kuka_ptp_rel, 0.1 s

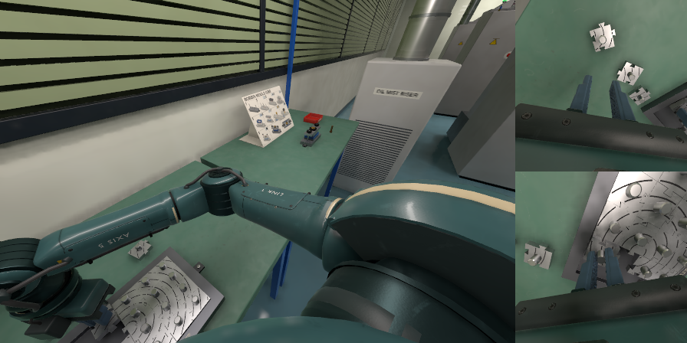R joints 75 -6 -86 81 -105 93 123, 383 123 50, -1 0 -100, -60 -80 1, 13. L joints 100 35 -111 67 -76 80 -10, 580 262 110, 0 0 -100, -64 -77 0, 28. Torso joints 402. Base. Camera 96 -56 495, 62 -52 -59, -64 -77 0

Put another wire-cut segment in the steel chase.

R: PTP_REL {A1 -0.19, A2 0.00, A3 -0.17, A4 -0.10, A5 -0.16, A6 -0.20, A7 -0.07}
R: GRIP(0.4)
